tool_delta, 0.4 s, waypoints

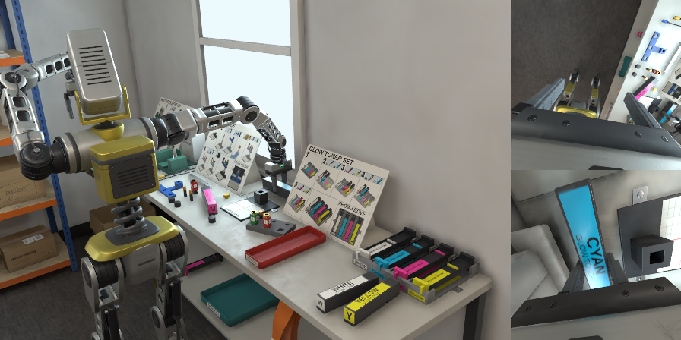R 54 847 1974, 0 100 0, -82 0 -57, 39. L -663 430 1824, 0 100 0, 81 0 59, 110. Base. Camera 901, -2 36 93, 100 6 0

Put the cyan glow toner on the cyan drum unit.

R487524396500499505490 L500499500500500500500 B500500500
